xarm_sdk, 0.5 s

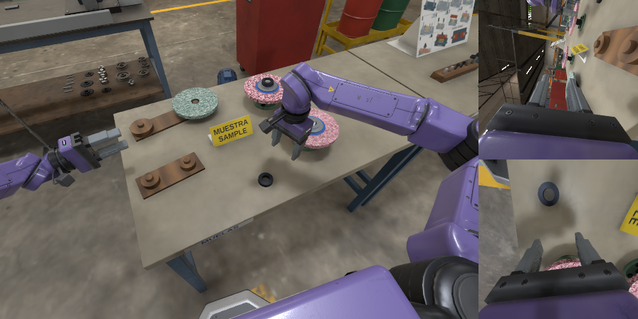R 481 -274 85, 0 -1 -100, 90 44 0, 64. L 604 173 135, 25 -97 0, 0 0 -100, 36. Base. Head -17 52. Camera 122 -22 569, 59 -18 -79, -29 -96 0
right.set_servo_cartesian([480.8, -273.9, 85.1, -179.7, 0.4, 116.4])
right.set_gripper_position(582)
left.set_servo_cartesian([604.4, 173.3, 134.8, -89.9, 0.2, -165.8])
left.set_gripper_position(324)
base.move(0.0, 0.0, 0.0)
head.move(-16.9, 52.3)

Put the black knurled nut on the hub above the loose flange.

right.set_servo_cartesian([439.3, -202.9, 42.3, -179.7, 0.0, 116.4])
left.set_servo_cartesian([604.6, 173.4, 134.6, -89.9, 0.2, -165.8])
base.move(0.1, 0.0, 0.0)
head.move(-16.8, 52.2)
